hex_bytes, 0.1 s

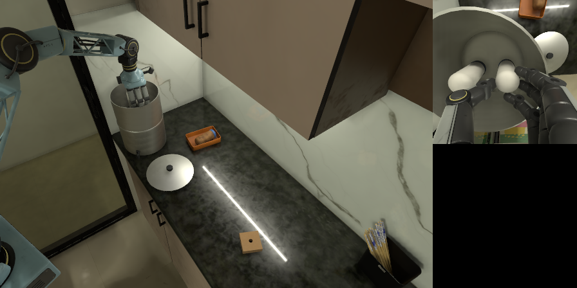R -362 841 1097, 0 100 0, 49 0 -87, 41, tips 0 -28 175, 30 28 178, 0 36 178, -30 8 173. Camera 1141, 1 72 70, 100 -1 0

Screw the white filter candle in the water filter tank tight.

80D7EE806800803A17D45800800800800800800800800800800800800
